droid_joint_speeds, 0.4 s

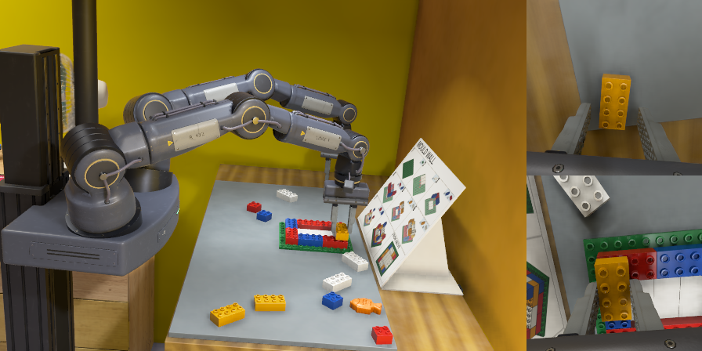R joints -34 89 -18 29 1 74 118, 597 134 64, 0 0 -100, -100 -6 0, 31. L joints 33 68 8 27 -25 75 -126, 595 545 61, 0 0 -100, -99 16 0, 48. Torso joints 548. Base. Camera 475 -1299 666, -6 95 -32, 99 9 7

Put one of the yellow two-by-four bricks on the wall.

[0.02, 0.05, 0.00, -0.03, 0.00, -0.02, 0.00, 0.84, 0.00, 0.01, 0.00, -0.02, 0.00, 0.01, 0.00, 0.57, 0.000, 0.000, 0.000, 0.000]
